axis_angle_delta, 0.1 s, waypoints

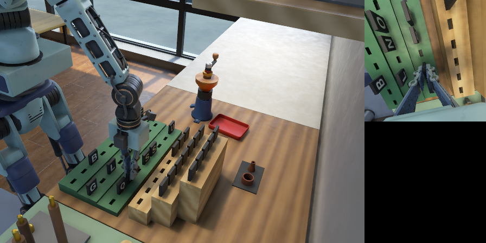R 500 -78 55, 0 0 -100, 100 -1 0, 8. Base. Camera 868 -623 714, -30 76 -58, 91 42 7

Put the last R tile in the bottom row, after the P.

position: 0.9 0.4 7.0; rotation: 0.01 0.01 -1.00 19.9; gripper: 0.0
base: 0.0 0.0 0.0
